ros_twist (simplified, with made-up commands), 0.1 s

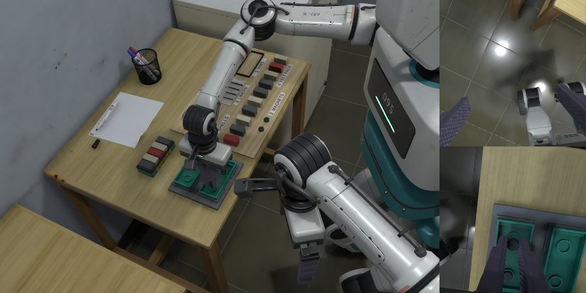R 531 -112 53, 0 0 -100, 82 -57 0, 17. L 385 214 299, 0 0 -100, 0 -100 0, 128. Base. Camera 493 542 1036, 0 -62 -79, -99 13 -10

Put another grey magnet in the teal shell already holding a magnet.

right_twist: {linear: {x: 0.000, y: -0.001, z: -0.060}, angular: {x: 0.00, y: 0.00, z: 0.00}}
right_gripper: {position: 0.014}
left_twist: {linear: {x: 0.000, y: 0.000, z: 0.000}, angular: {x: 0.00, y: 0.00, z: 0.00}}
left_gripper: {position: 0.128}
cmd_vel: {linear: {x: 0.000, y: 0.000}, angular: {z: 0.00}}
